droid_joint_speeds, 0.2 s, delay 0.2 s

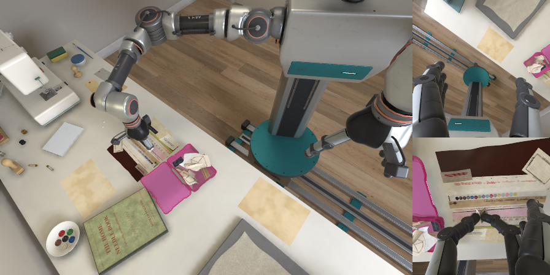R joints 25 90 -35 84 -87 80 -63, 431 -631 797, 1 2 -100, -54 -84 -2, 0, tips 0 -11 144, 23 87 141, 0 6 145, -23 82 143. L joints 122 2 -103 56 -57 98 -37, 557 -41 1110, 0 0 -100, 0 -100 0, 126, tips 0 76 145, 23 -74 147, 0 -74 147, -23 -74 147. Torso joints 571. Camera 829 -259 1555, -52 -16 -84, -19 98 -7

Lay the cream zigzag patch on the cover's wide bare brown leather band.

[0.01, -0.01, 0.01, -0.02, -0.01, 0.02, -0.01, 1.00, 0.000, 0.000, 0.000, 0.000, 0.000, 0.000, 0.000, 0.000, 0.000, 0.000, 0.000, 0.000, 0.00, 0.00, 0.00, 0.00, 0.00, 0.00, 0.00, 0.00, 0.000, 0.000, 0.000, 0.000, 0.000, 0.000, 0.000, 0.000, 0.000, 0.000, 0.000, 0.000, 0.000]
